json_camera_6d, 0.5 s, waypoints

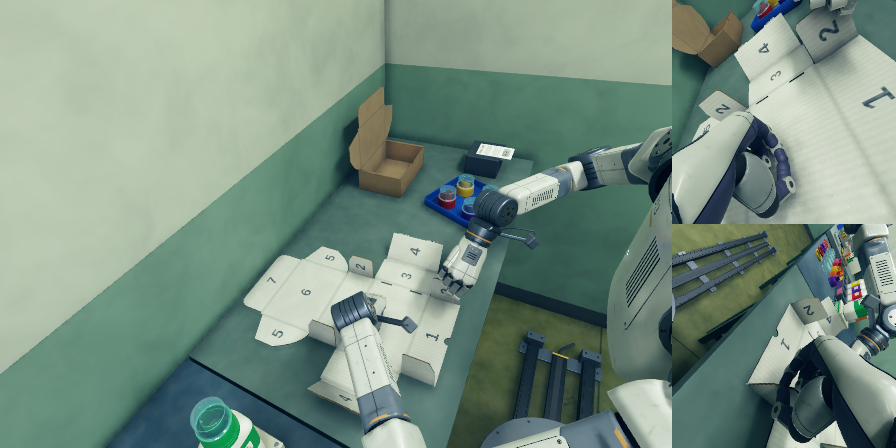R 282 161 912, -19 65 73, -45 61 -66, 0, tips 18 37 106, 19 51 108, 6 43 71, -10 40 63, -21 39 57. L 98 252 915, 9 75 66, -29 65 -70, 0, tips 18 -39 104, 20 -50 105, 6 -44 64, -10 -42 57, -22 -42 52. Base. Camera 1564, -9 -76 -64
{"right": {"position": [0.282, 0.161, 0.912], "rotation": [0.873, 0.454, -0.178, -0.449, 0.606, -0.657], "gripper": 0.000, "thumb": [0.018, 0.037, 0.106], "index": [0.019, 0.051, 0.108], "middle": [0.006, 0.043, 0.071], "ring": [-0.010, 0.040, 0.063], "little": [-0.021, 0.039, 0.057]}, "left": {"position": [0.098, 0.252, 0.915], "rotation": [0.952, 0.125, -0.279, -0.291, 0.650, -0.702], "gripper": 0.000, "thumb": [0.018, -0.039, 0.104], "index": [0.020, -0.050, 0.105], "middle": [0.006, -0.044, 0.064], "ring": [-0.010, -0.042, 0.057], "little": [-0.022, -0.042, 0.052]}, "base": [0.000, 0.000, 0.000]}

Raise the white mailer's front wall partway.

{"right": {"position": [0.271, 0.152, 0.914], "rotation": [0.884, 0.411, -0.223, -0.448, 0.608, -0.656], "gripper": 0.000, "thumb": [0.019, 0.049, 0.100], "index": [0.021, 0.039, 0.101], "middle": [0.006, 0.043, 0.065], "ring": [-0.010, 0.040, 0.058], "little": [-0.021, 0.040, 0.054]}, "left": {"position": [0.098, 0.265, 0.923], "rotation": [0.952, 0.122, -0.281, -0.292, 0.636, -0.715], "gripper": 0.000, "thumb": [0.020, -0.052, 0.099], "index": [0.022, -0.040, 0.100], "middle": [0.006, -0.045, 0.063], "ring": [-0.010, -0.043, 0.056], "little": [-0.022, -0.042, 0.051]}, "base": [0.000, 0.000, 0.000]}
